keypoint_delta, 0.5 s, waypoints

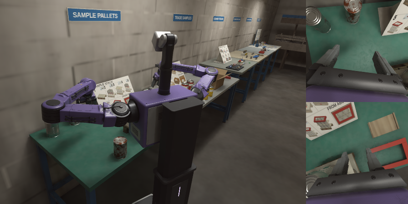R 55 550 1515, -28 89 35, 77 0 64, 50. L -416 613 1189, -25 89 39, 84 -1 55, 94. Base. Camera 847, 3 42 91, 100 -6 0

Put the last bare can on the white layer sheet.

R603689498502505474487505490 L324571493424501497503500424 B500500500
